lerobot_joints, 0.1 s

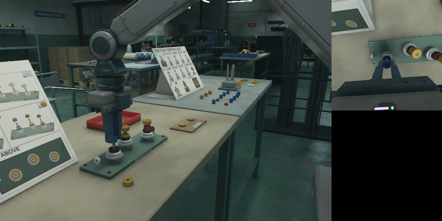R joints 5 39 16 86 -11 57 14, 631 53 83, -1 1 -100, -2 -100 -1, 20. Torso joints 493. Base. Camera 232 543 326, 44 -86 -27, -89 -46 0
{"j1.pos": 5.3, "j2.pos": 38.7, "j3.pos": 15.6, "j4.pos": 86.1, "j5.pos": -10.9, "j6.pos": 57.0, "j7.pos": 14.2, "grip.pos": 19, "t1.pos": 492.9, "forward.pos": 0.0, "left.pos": 0.0, "turn_left.pos": 0.0}

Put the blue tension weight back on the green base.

{"j1.pos": 5.3, "j2.pos": 38.9, "j3.pos": 15.6, "j4.pos": 86.5, "j5.pos": -10.9, "j6.pos": 56.4, "j7.pos": 14.2, "grip.pos": 0, "t1.pos": 492.9, "forward.pos": 0.0, "left.pos": 0.0, "turn_left.pos": 0.0}
